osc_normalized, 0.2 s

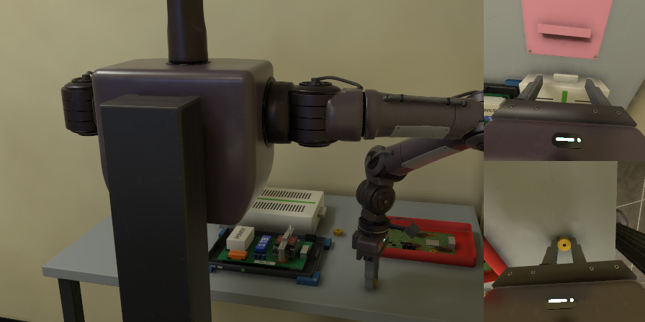R 293 -328 856, -1 0 -100, -98 19 1, 25. L 620 144 923, 0 0 -100, 100 -1 0, 85. Base. Camera -855 -374 1503, 91 28 -30, 28 -96 -3

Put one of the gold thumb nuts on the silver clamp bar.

[0.004, 0.010, 0.174, -0.003, -0.005, 0.014, 0.65, 0.002, 0.000, -0.001, 0.000, 0.000, 0.000, -0.55, 0.000, 0.000, 0.000]
